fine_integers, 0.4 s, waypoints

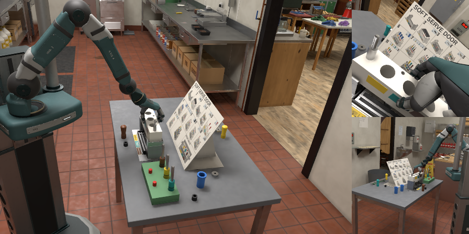R 282 473 987, -7 6 -100, 56 83 2, 51, tips 15 13 124, 21 79 126, 3 80 125. Base. Camera 1157 -431 1714, -55 68 -49, 75 65 7
28220,47319,98713,-8961,-29235,-633,5135,1521,1289,12446,2127,7893,12587,339,7955,12517,0,0,0

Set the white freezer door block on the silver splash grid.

28235,47350,99037,-8956,-29244,-669,4412,1524,1170,12446,2115,7986,12585,332,8048,12517,20,0,3
